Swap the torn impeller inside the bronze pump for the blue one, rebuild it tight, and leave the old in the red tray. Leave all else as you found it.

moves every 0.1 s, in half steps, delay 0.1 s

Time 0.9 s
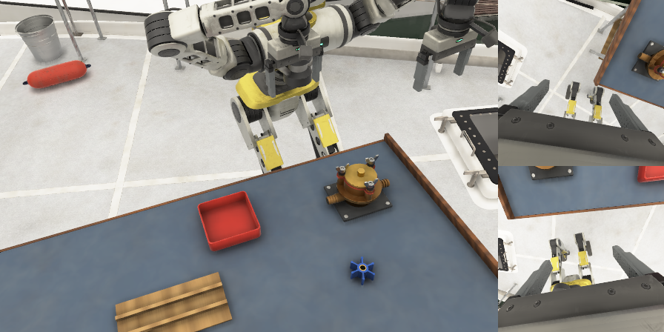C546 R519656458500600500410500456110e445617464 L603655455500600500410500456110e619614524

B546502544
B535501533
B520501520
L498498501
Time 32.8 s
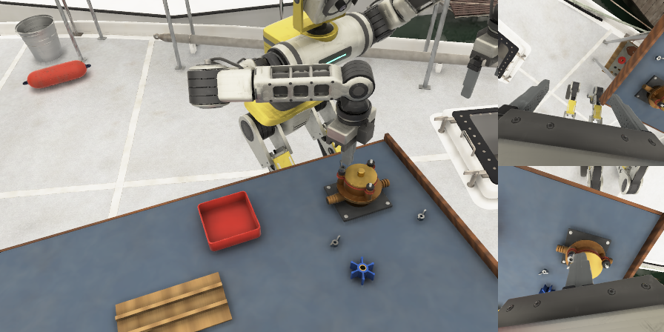C546 R541678417500600500569500572000e469627426 L623655449500600500417500445110e632614519

R467500477
R474500466
R495500459
R513500462
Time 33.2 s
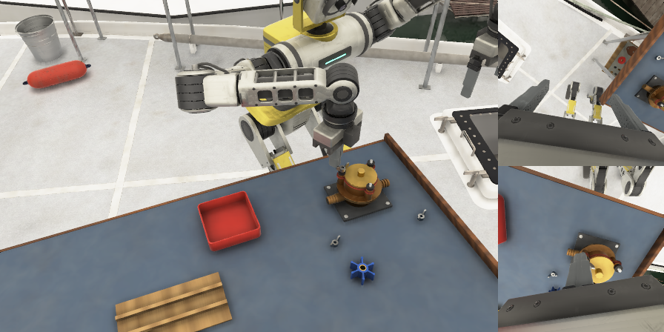C546 R534677414501600500569500572000e464630427 L623655449500600500417500445110e632614519

R529500474
R537498484
R525486494
R508476499e511484507
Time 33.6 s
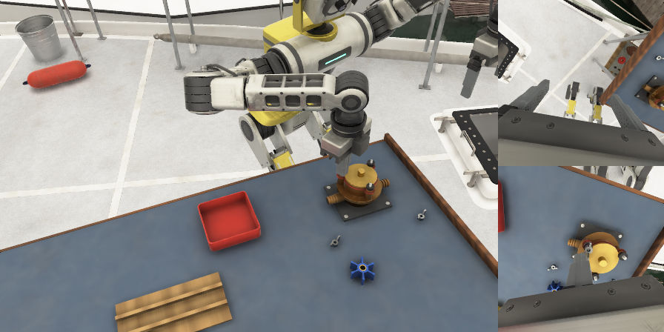C546 R539677408500600500569500572000e469629425 L623655449500600500417500445110e632614519

R499478509
R495490518500500500528
R495496525
R495498523
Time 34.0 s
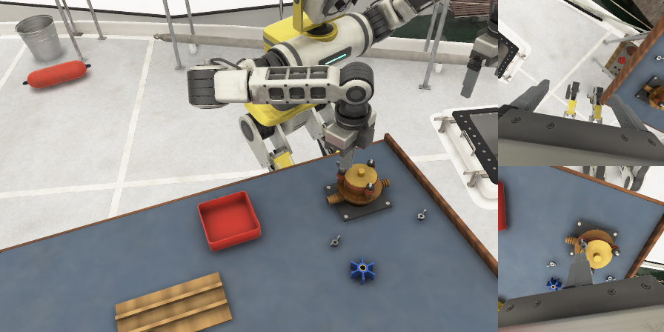C546 R540674410500600500569500572010e470627426 L623655449500600500417500445110e632614519

R496498514
hold
hold
hold
hold
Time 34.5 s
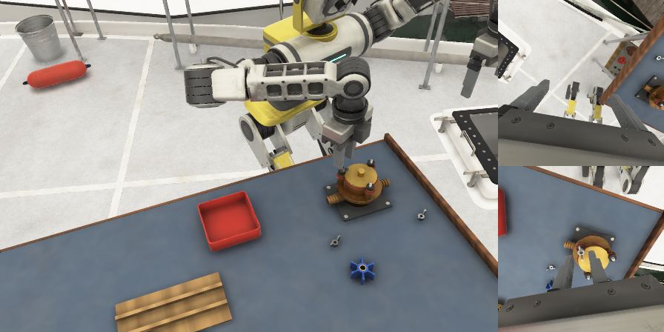C546 R539673413500600500569500572028e469626427 L623655449500600500417500445110e632614519

R500508500500502500500
R501516502500504500500
R501530502
R500536500
R500528500
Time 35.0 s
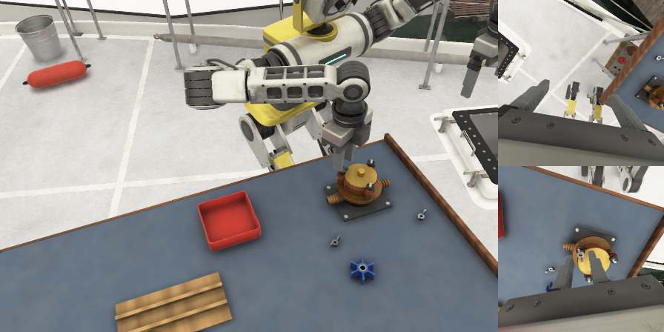C546 R539676413500600500571500571028e468628426 L623655449500600500417500445110e632614519

R500510500500500500472
hold
hold
hold
